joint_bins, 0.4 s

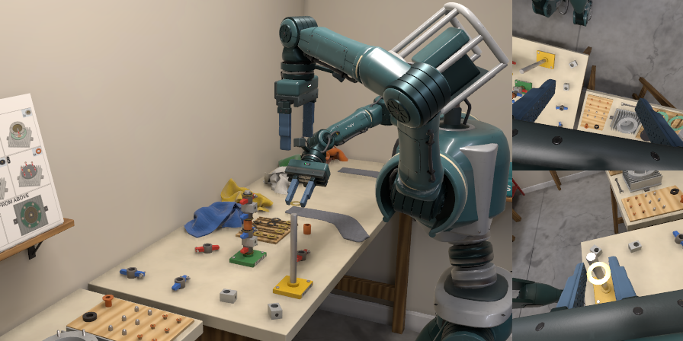R joints 101 44 -106 116 -54 30 -40, 405 9 1059, 1 82 -58, 100 -2 0, 31. L joints 10 138 24 105 -33 103 -151, 287 303 1308, 0 0 -100, 0 100 0, 110. Torso joints 422. Base. Camera -173 1443 1605, 42 -86 -29, -90 -44 0

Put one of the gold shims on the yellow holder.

130 120 124 129 123 121 137 65 128 128 128 128 128 128 128 255 128 128 128 128
